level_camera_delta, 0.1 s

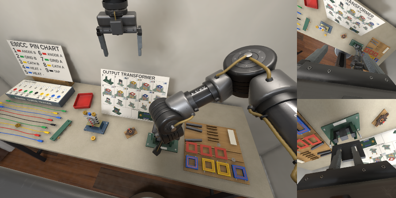R 78 570 301, 5 90 44, -96 -8 26, 32. L -92 237 439, 0 100 0, 100 0 4, 110. Base. Camera 735, 0 74 67, 100 0 0

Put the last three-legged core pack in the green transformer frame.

R498519495497493492488 L502499500 B500500500
